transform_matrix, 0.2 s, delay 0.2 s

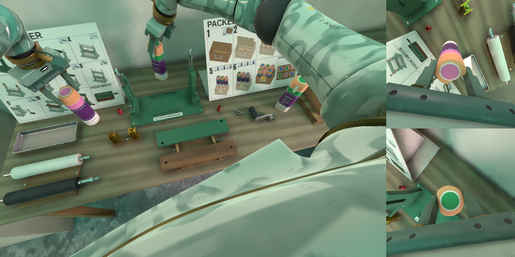R 680 -176 194, 34 27 -90, 61 -79 -1, 47. L 594 150 191, 0 0 -100, -54 84 0, 53. Base. Camera 114 -31 584, 42 -23 -88, -48 -88 0
right matrix: 0.718 0.607 0.341 0.680 0.543 -0.795 0.272 -0.176 0.436 -0.010 -0.900 0.194; gripper: 0.047
left matrix: -0.841 -0.540 0.000 0.594 -0.540 0.841 0.002 0.150 -0.001 0.002 -1.000 0.191; gripper: 0.053
base: 0.000 0.000 0.000

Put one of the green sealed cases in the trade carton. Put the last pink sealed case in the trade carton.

right matrix: 0.581 0.773 0.254 0.609 0.698 -0.634 0.333 -0.170 0.419 -0.016 -0.908 0.272; gripper: 0.042
left matrix: -0.488 -0.873 -0.006 0.560 -0.873 0.488 0.006 0.119 -0.002 0.008 -1.000 0.278; gripper: 0.049
